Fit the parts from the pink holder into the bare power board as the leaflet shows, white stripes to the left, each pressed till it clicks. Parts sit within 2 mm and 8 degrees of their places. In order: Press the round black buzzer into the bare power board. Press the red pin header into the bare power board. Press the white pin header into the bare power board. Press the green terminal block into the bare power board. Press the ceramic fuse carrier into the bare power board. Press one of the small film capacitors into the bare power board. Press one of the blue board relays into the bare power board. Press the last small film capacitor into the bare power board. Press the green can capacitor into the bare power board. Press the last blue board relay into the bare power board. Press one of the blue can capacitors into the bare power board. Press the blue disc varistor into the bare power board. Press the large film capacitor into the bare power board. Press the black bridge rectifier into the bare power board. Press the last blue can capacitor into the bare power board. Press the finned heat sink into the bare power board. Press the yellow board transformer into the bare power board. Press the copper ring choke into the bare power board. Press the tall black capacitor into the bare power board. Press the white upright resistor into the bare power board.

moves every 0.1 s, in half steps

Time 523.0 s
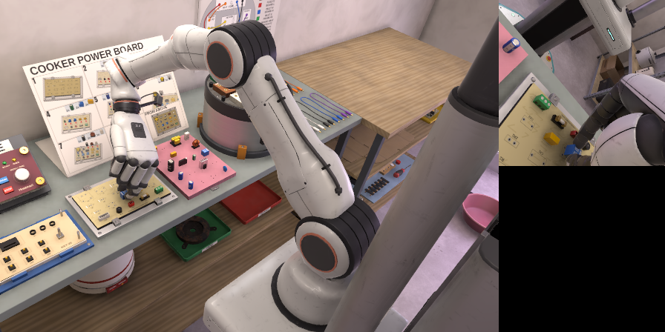C540 R447686437470592475564500424001t521550676i523581678m510564589r485560580l469559572e506574413

R503500499
R504496500
R504496501
R502496501500498500500
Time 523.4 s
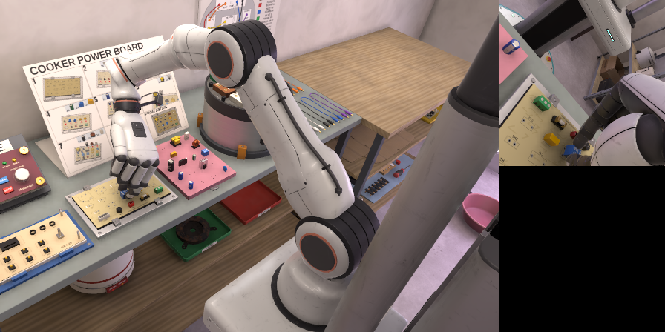C540 R447686437471592475565500424001t521550676i523581678m510564589r485560580l469559572e506574413

R502498501
R502500501
R503502499
R503502499
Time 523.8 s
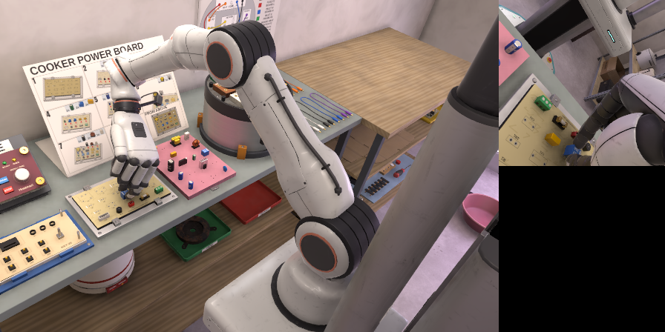C540 R447686437471592474565499424001t521550676i523581678m510564589r485560580l469559572e506574413

R503502499
R502502501
hold
hold
hold
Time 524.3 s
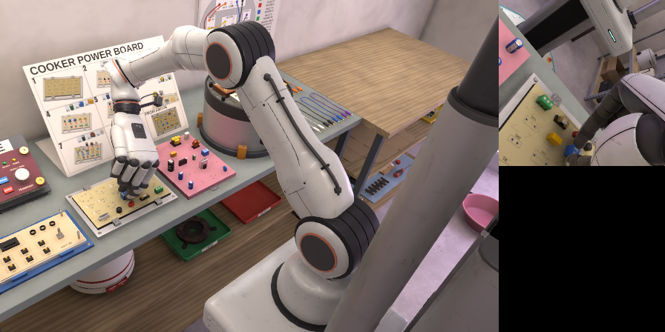C540 R447687437471592474565499424001t521550676i523581678m510564589r485560580l469559572e506575414

R501502498
R501506498
R503510499
R503514499
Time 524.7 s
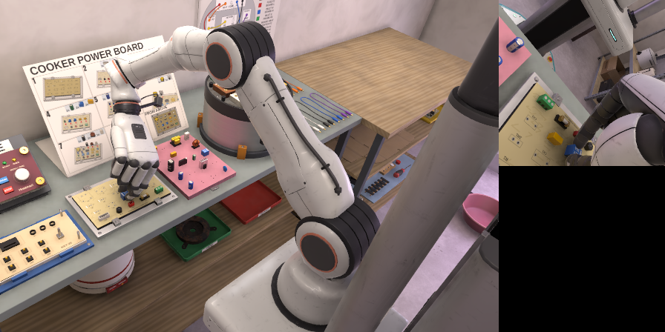C540 R447687437471592475565500424001t521551676i523581678m510564589r485560580l469559572e506575414

R503516499
R503516499
R503516499
hold
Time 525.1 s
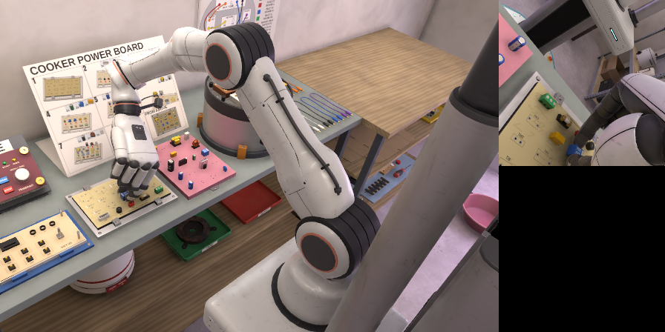C540 R447688438471592474565500424001t519551676i523582678m510564589r485560580l469559572e505575414

R501506496
R501500496
R503498497
R503500499
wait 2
R501498498t502511497i502488496r500501499
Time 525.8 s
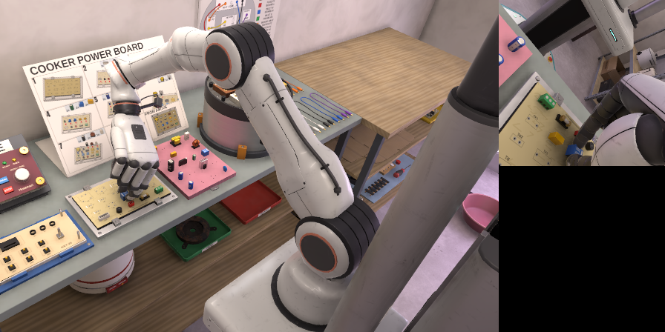C540 R447688437471592475565500424001t520551676i523582678m510564589r485560580l469559572e505575414

R501496496t502508498i502491497
R501494496t501506499i501493498
R503492499t501505499i501495499
R503492499t500502499i500499499
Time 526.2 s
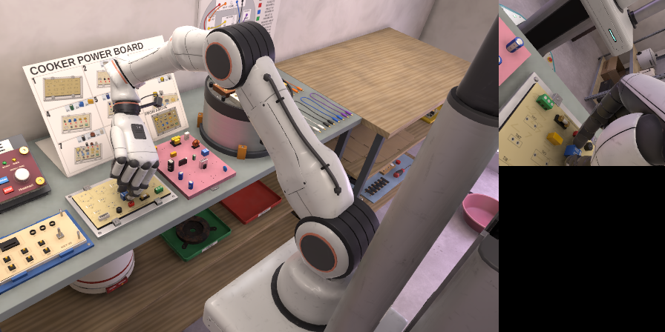C540 R447687437471592475565500424003t521549677i523582678m510564589r486561579l469559572e506575414

R503490499t500501500i500501500
R503482499t499500500i499501500
R502474501
R501466503500494500500i500501500m500500503r500499502l500499502
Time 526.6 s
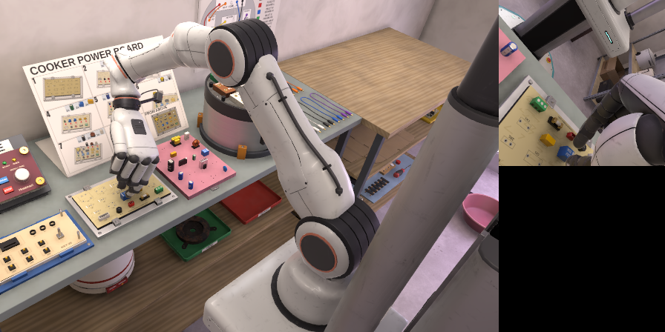C540 R447683437471592474565500424003t520549677i522583678m510564589r486561579l469559572e506573413

R504460508500486500500t501500500i500501500m500498509r501495505l501496504
R506470517500470500500m499499506r500497508l500499506
R510488525498456499500m499497507l501499504
R510498531499444497500m499498506r500500504l500501505
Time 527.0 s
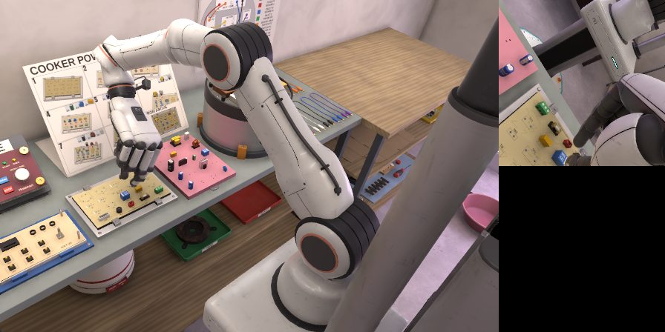C540 R449677442478592467583500444002t521549677i523584678m509561599r486557587l469557578e505575413

R511500534501436498500r500500503l501498506
R511502534501434498500m500500503r500500503
R512502537501432496500m500501503r500500503l501499503
R513502535503434497500r500500503
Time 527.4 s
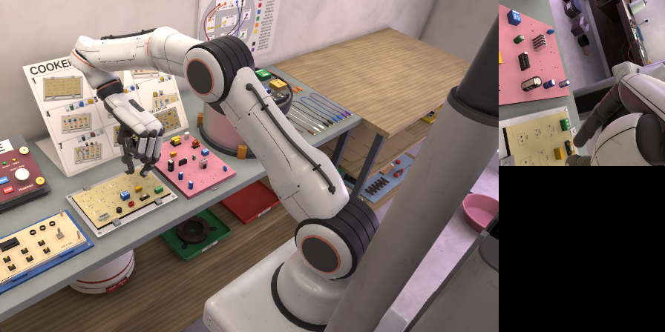C540 R452678449497592461599499490002t521549677i523584678m509561604r486557591l470555584e498582412

R513502533503432499500m500501502r500500503
R513500533503432499500
R511498532503432497500
R513498533503432497500
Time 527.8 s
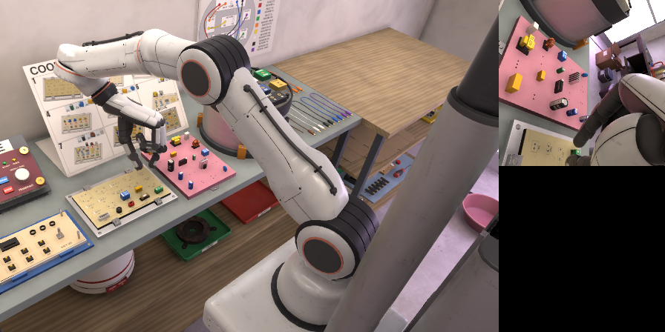C540 R455678457517592465592498540002t521549677i523584678m509562605r486557594l470555584e496580408

R513498533503432499500
R514500531504432500500
R515498529504432500500
R517498530504432501500
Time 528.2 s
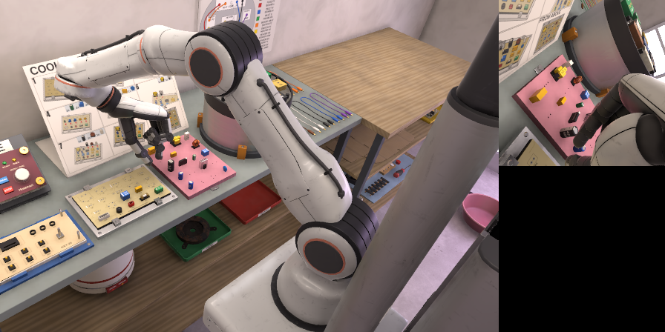C540 R459678464532592478561498579002t521549677i523584678m509562605r486557594l470555584e499571401

R517498530504432501500
R517498530506432502500
R517498530506430502500
R519498529504432501500
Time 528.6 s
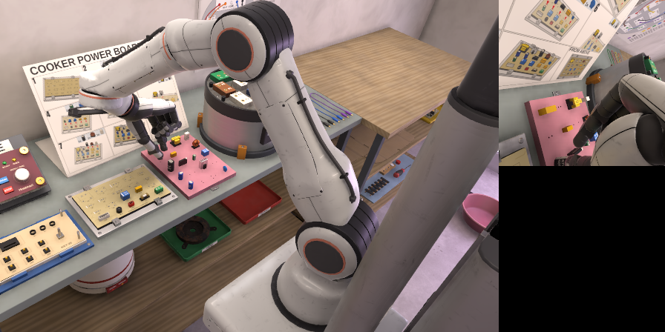C540 R463678472538592498514496599002t521549677i523584678m509562605r486557594l470555584e509560395

R519500529503434503500
R521500529503432503500
R522500527503432503500
R521498525501436503500
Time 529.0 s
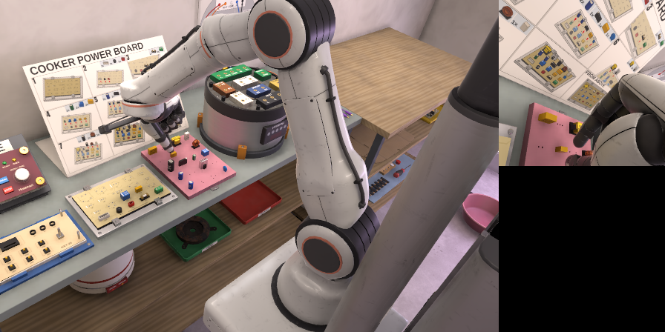C540 R466678480534592517465495593002t521549677i523584678m509562605r486557594l470555584e522551391

R521500525500440504500
R518502520500450504500
R515508512500464504500
R507520505501480503500
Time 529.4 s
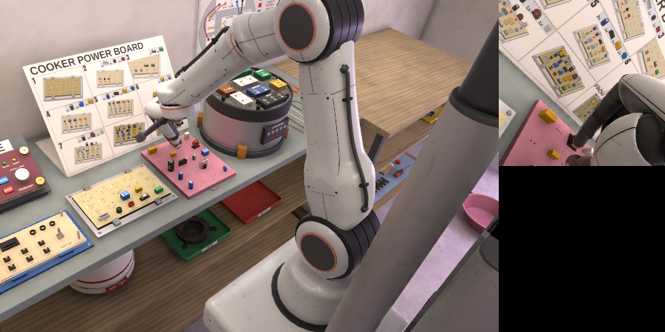C540 R469679485525593528436494577002t521549677i523584678m509562605r486557594l470555584e530548391

R504532501499492502500
R503530499499498502500
R503520499
R501508498
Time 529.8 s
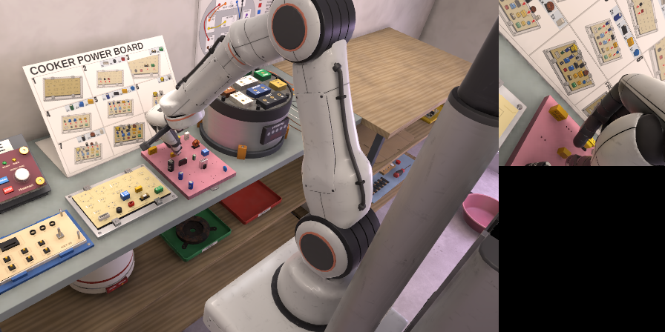C540 R469685485524593528435494576002t521549677i523584678m509562605r486557594l470555584e529550394

hold
hold
hold
R503500499
R502506501500498500500
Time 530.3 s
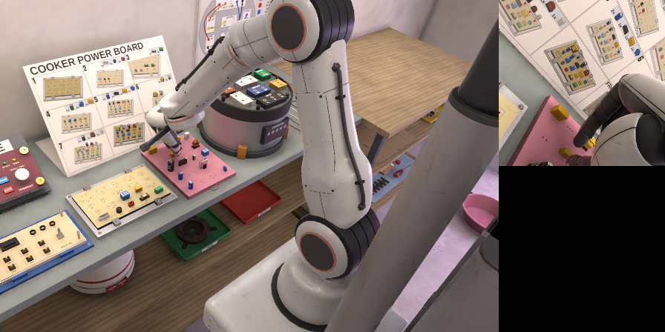C540 R469685485524593528435494576002t521549677i523584678m509562605r486557594l470555584e528550394

R502512501
R500514500
R501510498
R503506499
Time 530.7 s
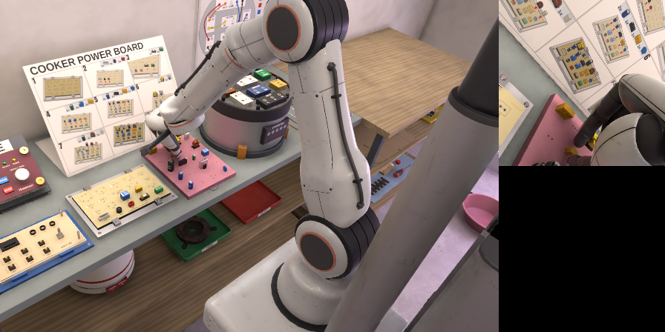C540 R469688485524593528434494575002t521549677i523584678m509562605r486557594l470555584e527551396

R503504499
hold
hold
Rt500503500i500497500
Rt500506500i500495500
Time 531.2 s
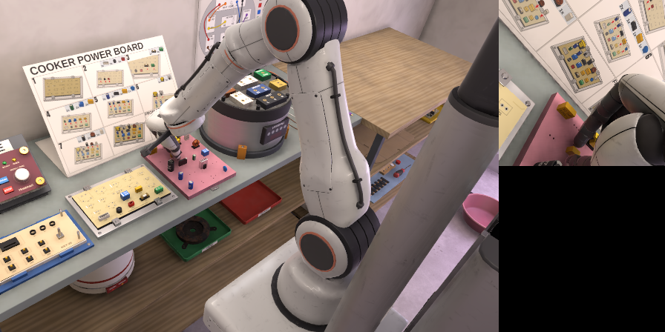C540 R469689485524593528434494575001t521550677i523583678m509562605r486557594l470555584e527551396

Ri500494500
Rt500505500i501494500
Rt501504498i501496498
Rt501510496i502490496m500500497r500501497l500501497
